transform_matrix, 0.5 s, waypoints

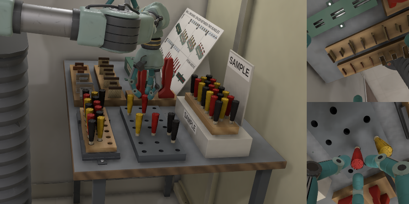R 569 -46 96, -1 0 -100, -42 91 0, 26, tips 0 -21 147, 18 10 146, -18 11 146. L 566 269 248, 0 0 -100, 0 -100 0, 142, tips 0 82 147, 71 -41 147, -71 -41 147. Base. Camera 188 -1100 557, 33 85 -40, 94 -32 10
right matrix: -0.908 -0.419 -0.005 0.569 -0.419 0.908 -0.002 -0.046 0.006 0.000 -1.000 0.096; gripper: 0.026; thumb: 0.000 -0.021 0.147; index: 0.018 0.010 0.146; middle: -0.018 0.011 0.146
left matrix: 1.000 0.000 -0.001 0.566 0.000 -1.000 -0.001 0.269 -0.001 0.001 -1.000 0.248; gripper: 0.142; thumb: 0.000 0.082 0.147; index: 0.071 -0.041 0.147; middle: -0.071 -0.041 0.147
base: 0.000 0.000 0.000

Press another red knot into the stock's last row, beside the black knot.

right matrix: -0.908 -0.418 0.001 0.569 -0.418 0.908 -0.002 -0.046 0.000 -0.002 -1.000 0.092; index: 0.019 0.010 0.147; middle: -0.018 0.010 0.147
left matrix: 1.000 0.000 -0.002 0.566 0.000 -1.000 -0.001 0.268 -0.002 0.001 -1.000 0.248
base: 0.000 0.000 0.001
